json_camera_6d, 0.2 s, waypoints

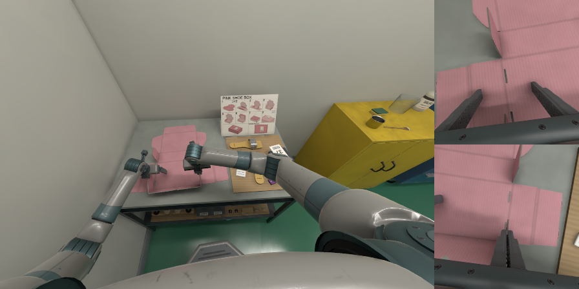R -102 159 836, -2 47 88, 99 -10 8, 3. L -389 180 914, -5 30 95, 99 -9 8, 116. Base. Head -8 50. Camera 835, 0 -64 -77
{"right": {"position": [-0.102, 0.159, 0.836], "rotation": [-0.127, -0.879, 0.461, 0.992, -0.101, 0.080], "gripper": 0.003}, "left": {"position": [-0.389, 0.180, 0.914], "rotation": [-0.111, -0.950, 0.291, 0.993, -0.093, 0.077], "gripper": 0.116}, "base": [0.000, 0.000, 0.000], "head": [-0.141, 0.873]}

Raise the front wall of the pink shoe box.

{"right": {"position": [-0.106, 0.153, 0.875], "rotation": [-0.116, -0.878, 0.464, 0.993, -0.093, 0.073], "gripper": 0.004}, "left": {"position": [-0.389, 0.189, 0.919], "rotation": [-0.094, -0.954, 0.285, 0.995, -0.078, 0.068], "gripper": 0.116}, "base": [0.000, 0.000, 0.000], "head": [-0.141, 0.873]}
